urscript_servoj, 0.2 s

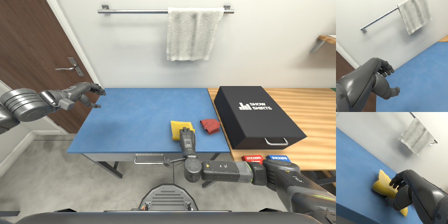R joints 34 35 -89 120 -39 -85 93, 392 -80 190, 57 0 -82, 82 1 57, 36, tips 15 22 124, 21 73 125, 4 72 125, -13 72 122, -28 74 109. L joints 76 89 -77 125 56 -31 47, 458 312 424, 38 -24 -89, -89 15 -42, 46, tips 15 -16 125, 21 -77 126, 4 -78 126, -12 -78 122, -28 -80 110. Torso joints 341. Base. Head 0 48. Camera 75 2 772, 66 0 -75, 0 -100 0
servoj([0.5892, 0.6159, -1.5604, 2.0892, -0.6770, -1.4864, 1.6219]) # right
rq_move(159) # right
set_thumb([0.015, 0.022, 0.124]) # right
set_index([0.021, 0.073, 0.125]) # right
set_middle([0.004, 0.072, 0.125]) # right
set_ring([-0.013, 0.072, 0.122]) # right
set_little([-0.028, 0.074, 0.109]) # right
servoj([1.3187, 1.5554, -1.3456, 2.1899, 0.9825, -0.5380, 0.8226]) # left
rq_move(132) # left
set_thumb([0.015, -0.016, 0.125]) # left
set_index([0.021, -0.077, 0.126]) # left
set_middle([0.004, -0.078, 0.126]) # left
set_ring([-0.012, -0.078, 0.122]) # left
set_little([-0.028, -0.080, 0.110]) # left
set_torso([0.341])
set_base([0.000, 0.000, 0.0000])
set_head([-0.0015, 0.8382])

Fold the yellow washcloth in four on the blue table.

servoj([0.5847, 0.6178, -1.5618, 2.1001, -0.6823, -1.4945, 1.6172]) # right
rq_move(155) # right
set_thumb([0.015, 0.020, 0.124]) # right
set_index([0.021, 0.072, 0.125]) # right
set_middle([0.004, 0.073, 0.125]) # right
set_ring([-0.013, 0.072, 0.121]) # right
set_index([0.021, -0.078, 0.126]) # left
set_base([0.000, 0.000, -0.0002])
